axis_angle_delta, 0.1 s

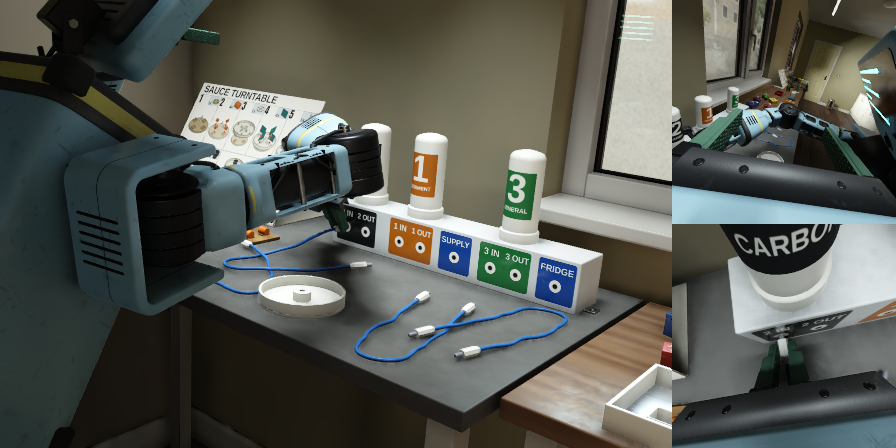R 725 -84 50, 55 -6 -83, -13 -99 -2, 13. L 430 50 414, 8 -99 -7, -100 -8 3, 110. Camera -562 -910 467, 81 52 -26, 56 -83 6

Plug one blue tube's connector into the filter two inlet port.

right position: 1.1 -0.2 0.1; rotation: 0.02 -1.00 0.00 1.6; gripper: 0.0
left position: 0.1 0.0 0.0
